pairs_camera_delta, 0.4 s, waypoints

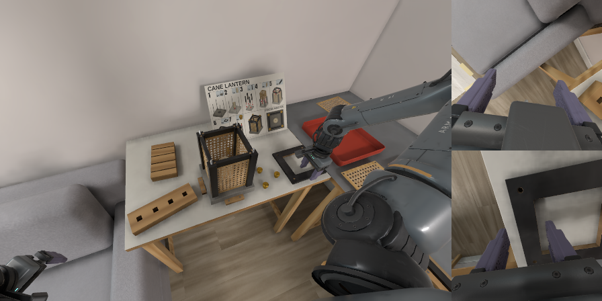R 359 90 774, 0 66 75, -34 -70 62, 58. L -469 327 452, -19 51 84, 45 -72 53, 94. Base. Head -63 48. Camera 682, 0 -66 -75

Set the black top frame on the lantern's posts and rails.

R: position x=+0 y=+18 z=+22 | L: position x=+0 y=+0 z=+0 rotation rx=+0.0 ry=+0.1 rz=+0.0 | base forward=+0 left=+0 turn_left=+0.0
